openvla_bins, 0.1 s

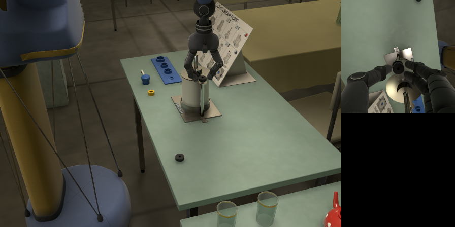R 123 -148 1461, 3 83 55, -100 -1 7, 32, tips 0 -28 176, 15 26 178, -15 26 178. Base. Camera 876, -3 -83 -55

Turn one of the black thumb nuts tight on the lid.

128 128 128 127 99 109 54 128 128 128 128 128 128 128 128 128 128 128 128
